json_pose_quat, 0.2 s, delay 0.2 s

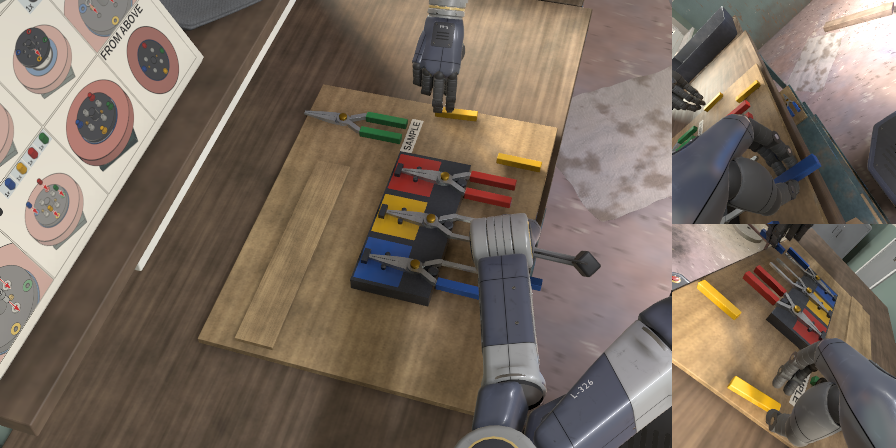R 499 -300 53, 0 0 -100, -10 100 -1, 23, tips 15 28 125, 24 66 126, 6 66 125, -10 40 66, -21 39 60. L 314 28 47, 0 0 -100, 1 100 0, 9, tips 15 -35 125, 24 -59 125, 6 -58 126, -10 -43 56, -22 -41 51. Base. Camera 267 815 1094, 24 -59 -77, -95 -32 -5
{"right": {"position": [0.499, -0.300, 0.053], "rotation": [0.001, -0.048, 0.999, -0.003], "gripper": 0.023, "thumb": [0.015, 0.028, 0.125], "index": [0.024, 0.066, 0.126], "middle": [0.006, 0.066, 0.125], "ring": [-0.010, 0.040, 0.066], "little": [-0.021, 0.039, 0.060]}, "left": {"position": [0.314, 0.028, 0.047], "rotation": [0.001, -0.003, -1.000, 0.001], "gripper": 0.009, "thumb": [0.015, -0.035, 0.125], "index": [0.024, -0.059, 0.125], "middle": [0.006, -0.058, 0.126], "ring": [-0.010, -0.043, 0.056], "little": [-0.022, -0.041, 0.051]}, "base": [0.000, 0.000, 0.000]}

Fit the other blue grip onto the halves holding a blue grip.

{"right": {"thumb": [0.015, 0.028, 0.124]}, "left": {"position": [0.322, 0.028, 0.047], "rotation": [0.001, -0.010, -1.000, 0.001], "gripper": 0.000, "thumb": [0.015, -0.049, 0.120], "index": [0.023, -0.052, 0.123], "middle": [0.006, -0.051, 0.123], "little": [-0.021, -0.041, 0.052]}}
